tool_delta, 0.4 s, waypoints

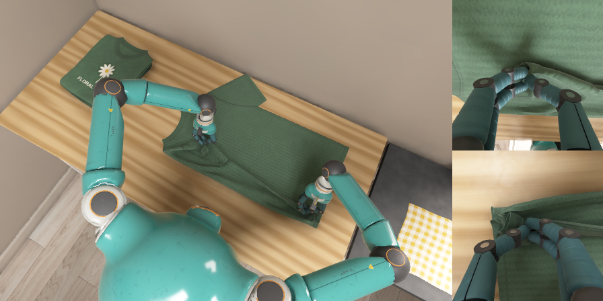R 303 1130 234, -16 93 -33, -88 1 47, 0, tips 0 -5 142, 12 5 145, -12 7 145. L -82 1124 511, -7 99 -12, 88 0 -47, 0, tips 0 4 141, 12 -7 145, -12 -7 145. Base. Camera 1958, 0 92 39, 100 0 0

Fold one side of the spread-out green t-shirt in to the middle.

R525511510499500500500t500518490i500485492m500483492 L473490503500500500500t500483490i500515493m500515493 B524490501
